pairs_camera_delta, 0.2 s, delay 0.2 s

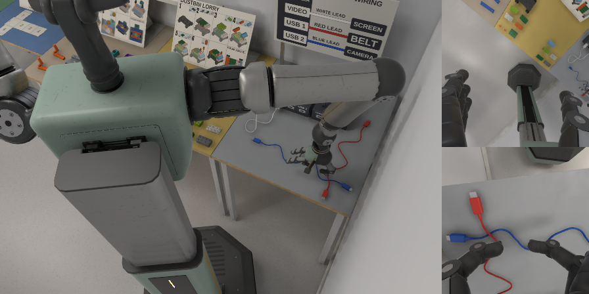R 352 84 1336, 10 54 83, -85 -40 36, 31, tips 0 -25 129, 23 102 129, 0 24 130, -23 102 129. L -436 -467 1060, 10 58 81, 99 -10 -4, 126, tips 0 76 145, 23 -74 147, 0 -74 147, -23 -74 147. Base. Camera 1938, -10 -57 -81

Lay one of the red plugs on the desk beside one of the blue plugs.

R: position x=+40 y=+65 z=-19 rotation rx=+0.0 ry=+0.4 rz=+0.6 grip=+1 thumb thumb_x=+0 thumb_y=+0 thumb_z=-1 index index_x=+0 index_y=+0 index_z=+0 middle middle_x=+0 middle_y=+0 middle_z=+0 ring ring_x=+0 ring_y=+0 ring_z=+0 | L: position x=+0 y=+0 z=+0 rotation rx=+0.0 ry=+0.0 rz=+0.0 | base forward=+0 left=+0 turn_left=+0.0
